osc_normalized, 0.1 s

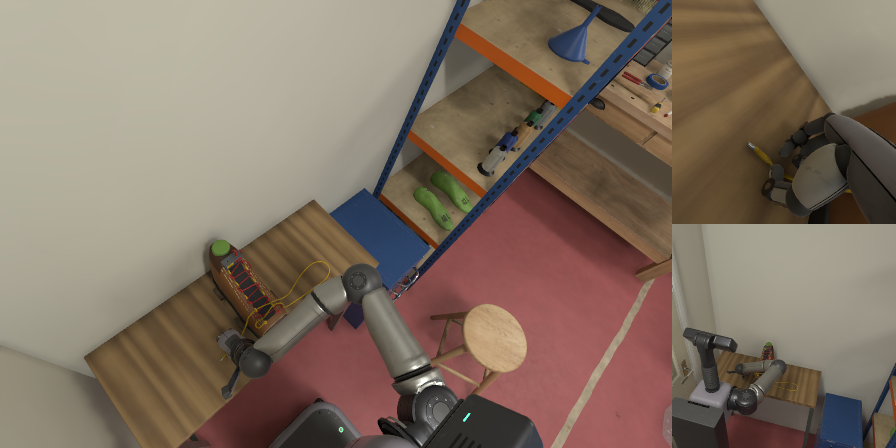R 479 29 11, 0 0 -100, 100 4 0, 5, tips 14 27 91, 15 52 92, 5 37 62, -8 34 56. Base. Camera 251 88 1043, 27 -46 -84, -68 -71 17

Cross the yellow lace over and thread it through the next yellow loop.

[0.008, 0.016, -0.016, 0.001, 0.001, 0.084, 0.87, 0.000, 0.000, 0.000, 0.000, 0.000, 0.000, 0.000, 0.000, 0.000, 0.000, 0.000, 0.000, 0.000, 0.000, 0.000]
